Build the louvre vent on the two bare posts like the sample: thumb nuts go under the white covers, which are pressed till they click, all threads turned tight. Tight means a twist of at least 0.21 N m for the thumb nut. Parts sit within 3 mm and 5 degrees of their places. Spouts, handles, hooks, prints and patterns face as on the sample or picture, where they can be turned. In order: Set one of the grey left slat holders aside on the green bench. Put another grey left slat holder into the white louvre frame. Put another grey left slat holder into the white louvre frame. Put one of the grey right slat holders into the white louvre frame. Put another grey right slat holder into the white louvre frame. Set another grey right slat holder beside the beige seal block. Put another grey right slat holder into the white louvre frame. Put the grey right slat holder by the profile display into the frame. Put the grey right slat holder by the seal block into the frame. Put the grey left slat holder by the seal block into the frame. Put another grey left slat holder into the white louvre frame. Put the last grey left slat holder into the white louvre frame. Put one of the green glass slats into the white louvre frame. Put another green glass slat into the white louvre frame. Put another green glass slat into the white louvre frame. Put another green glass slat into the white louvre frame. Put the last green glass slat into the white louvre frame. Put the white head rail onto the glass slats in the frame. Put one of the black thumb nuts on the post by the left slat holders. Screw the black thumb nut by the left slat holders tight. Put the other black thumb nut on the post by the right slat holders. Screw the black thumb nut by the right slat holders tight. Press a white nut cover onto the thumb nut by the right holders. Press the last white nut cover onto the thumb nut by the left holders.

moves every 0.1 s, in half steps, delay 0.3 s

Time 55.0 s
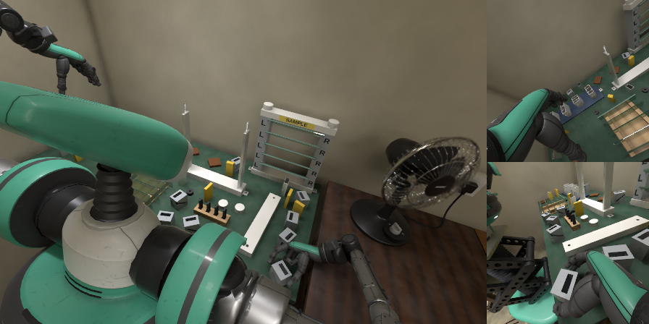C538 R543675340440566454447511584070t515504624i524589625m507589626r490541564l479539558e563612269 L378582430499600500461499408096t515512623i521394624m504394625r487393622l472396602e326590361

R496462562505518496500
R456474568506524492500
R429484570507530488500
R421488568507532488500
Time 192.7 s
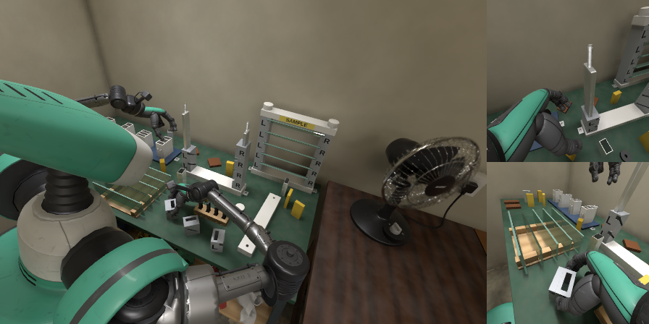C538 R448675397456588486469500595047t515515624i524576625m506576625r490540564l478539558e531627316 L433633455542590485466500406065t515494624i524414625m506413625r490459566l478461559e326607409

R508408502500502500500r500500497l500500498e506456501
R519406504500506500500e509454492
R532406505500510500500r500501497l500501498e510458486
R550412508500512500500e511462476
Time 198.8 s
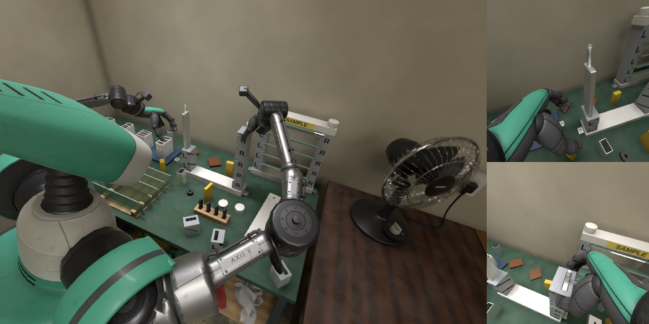C538 R511611433457588519539500592046t515515624i524576625m507576625r490543556l478542551e529597321 L433633455542590485466500406065t515494624i524414625m506413625r490459566l478461559e325607409

Rt502529493i499486497m499485495
Rt500509499i500496499m500495499
Rt500499500i500501500m500501500
Rt500499500i500501500m500501500
Rt500499500i500502500m500502500
Rt500499500i500502500m500502500
Rt500494500i500506500m500506500r500499502l500499501
Rt500491499i499510500m500510500r500497503l500498504
Rt500494500i499507500m500507500r500498506l501497504
Rt500498500r500500505l501499505
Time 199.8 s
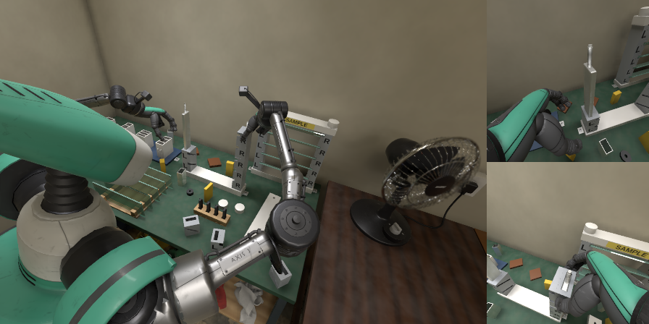C538 R511612433457588519539500592052t515512624i524579625m507579625r490543556l478542551e529597321 L433633455542590485466500406065t515494624i524414625m506413625r490459566l478461559e325607409

R503492498t500501500r500500503
R514468493m499500500r500500502l501500502
R527446482t500501500r500500502l500500502
R531438460r500500502
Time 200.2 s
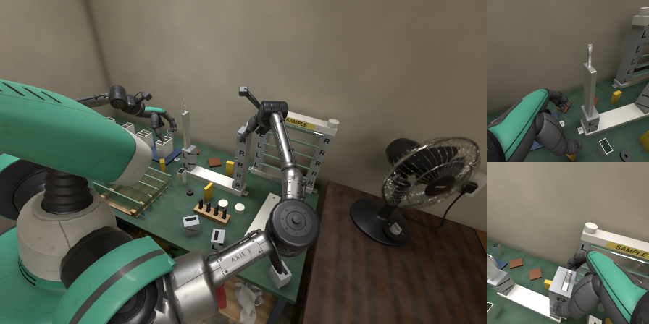C538 R511612433457588519539500592067t515505624i523587625m507587625r490541562l478539556e529597321 L433633455542590485466500406065t515494624i524414625m506413625r490459566l478461559e325607409

R529446435r500500502l500500502
R520466410
R511490397r500499501e531506408
R505500406e523508415
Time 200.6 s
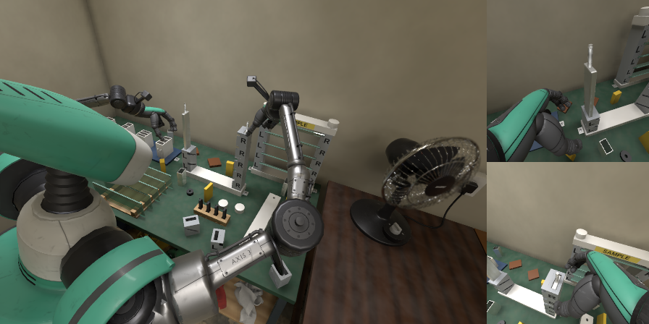C538 R516601428457588519539499592066t515506624i523587625m506587625r490541564l478539558e530594319 L433634456542590485466500406065t515494624i524414625m506413625r490459566l478461559e325607409

R502500427e514506434
R500500460e506502465
Re502502492
hold
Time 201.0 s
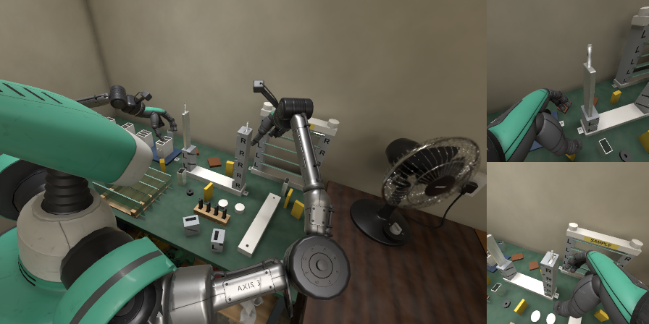C538 R519598408458588520540499592066t515506624i523587625m506587625r490540566l478539559e535595301 L433633455542590485466500406065t515494624i524414625m506413625r490459566l478461559e325607409

L500500500
hold
hold
R499492498 L499492498
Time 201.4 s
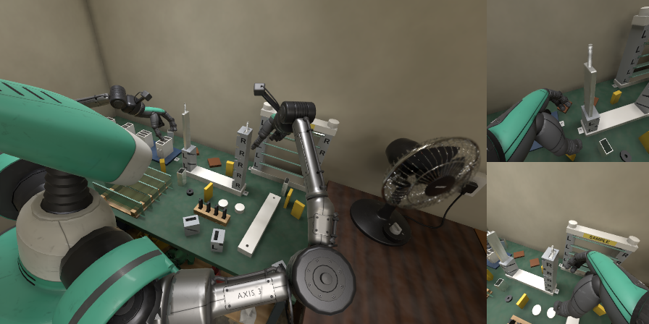C538 R519599405457588519539499592066t515506624i523587625m506587625r490540566l478539559e536595297 L433634456542590485466500406065t515494624i524414625m506413625r490459566l478461559e325607409

R496476498e499506513 L499478498e499484498
R495460496e495502518 L499460498502500499500e499468498
R497448495502500499500e490488518 L498448497e499460498
R498444497e487482520 L498444497e504466502
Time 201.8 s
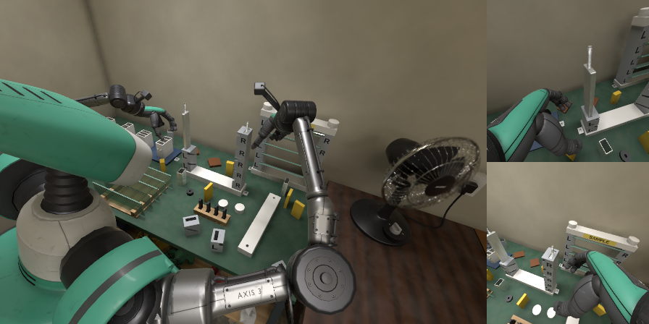C538 R519598404457588519539499592066t515506624i523587625m506587625r490540566l478539559e536595297 L433632455542590485466500406065t515494624i524414625m506413625r490459566l478461559e325607409

R500450500e487476516 L499450498e504468502
R501462502e488474510 L501460502e503472501
R501468502e488476508 L501468502e503476501
R500468500e488476508 L500468500e503478501
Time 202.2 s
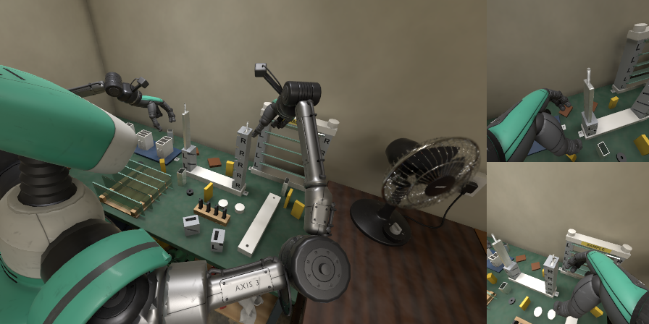C538 R518585404458588520539498592066t515506624i523587625m506587625r490540566l478539559e534593301 L432621455543589486466501406065t515494624i524414625m506413625r490459566l478461559e326600408

R500466500e487476506 L500466500e504476499
R500464500e485474510 L500462500e506476501
R501462502e484472513 L500460500e507474500
R501468502498500501500e484478513 L501466502e507476500
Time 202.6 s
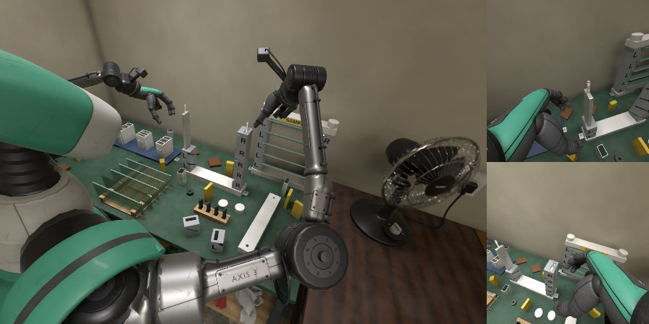C538 R518578404457588519539499592066t515506624i523587625m506587625r490540566l478539559e532588303 L433613455542589485466501406065t515494624i524414625m506413625r490459566l478461559e326594409

R502478503e484484513 L501478502e506480498
R502492503e488498510 L501492502499500503500e504490499
R501500502e493506507 Le504498502
hold
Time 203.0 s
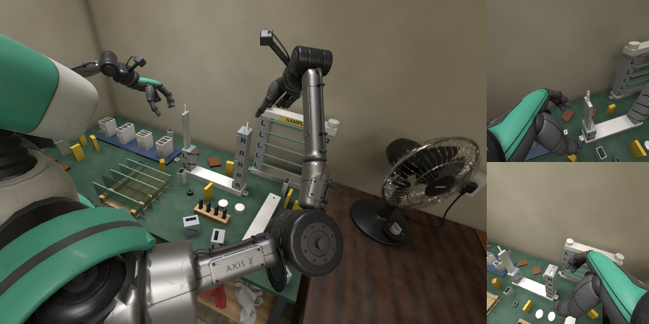C538 R518571404457588519539499592066t515506624i523587625m506587625r490540566l478539559e528582306 L433606455542589485466501406065t515494624i524414625m506413625r490459566l478461559e328589409

hold
hold
hold
B499503500
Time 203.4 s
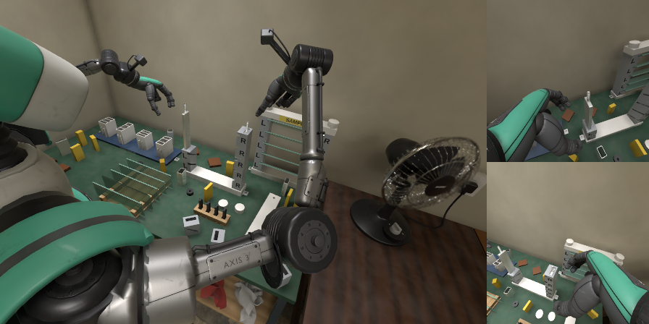C538 R519571405457588519539500592066t515506624i523587625m506587625r490540566l478539559e527583307 L433606455541590485466500406065t515494624i524414625m506413625r490459566l478461559e328588409

B497510500
R498498501 B495519500
B492528500
B490535500
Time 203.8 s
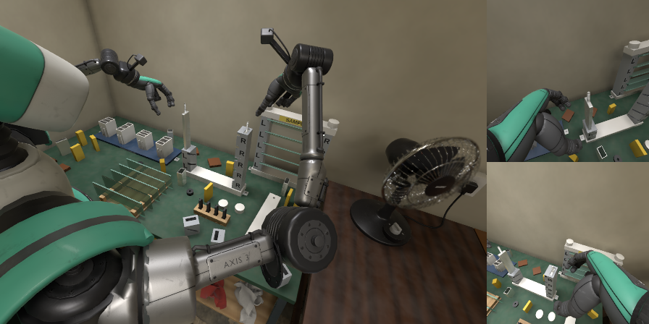C538 R518571405457588519539499592066t515506624i523587625m506587625r490540566l478539559e526583307 L432605455541590485466500406065t515494624i524414625m506413625r490459566l478461559e328588409

B489541499
B488545499
B487547499
B486548500
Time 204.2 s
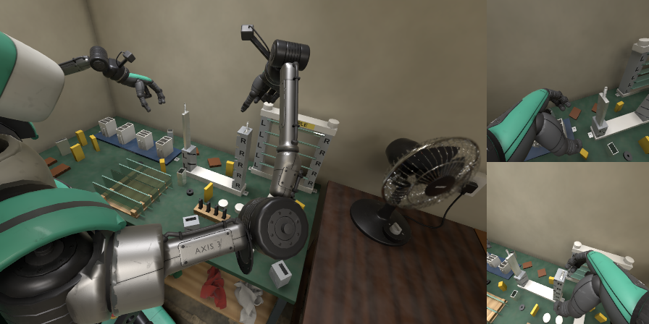C538 R506571410457588519539499592066t515506624i523587625m506587625r490540566l478539559e516583312 L420605461541590485466500406065t515494624i524414625m506413625r490459566l478461559e318588413

B486549500
B487547500
B488544499
B489539500
